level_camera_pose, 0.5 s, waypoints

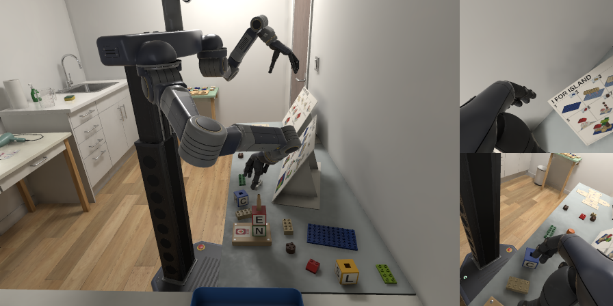R 46 502 839, -36 93 -6, -16 0 99, 68, tips 15 5 124, 24 88 125, 7 88 125, -10 40 66, -21 39 60. L 237 206 1316, 0 100 0, -95 0 30, 96, tips 15 12 123, 21 -106 124, 4 -106 125, -13 -107 122, -28 -104 102. Base. Camera 688, -2 42 91, 100 6 0
R512625460464593494484500599068t500500500i500500500m500500500r500500500l500500500 L559552579500600500405500530096t500500500i500500500m500500500r500500500l500500500 B500500500

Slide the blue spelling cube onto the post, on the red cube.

R503654490467594488466500594068
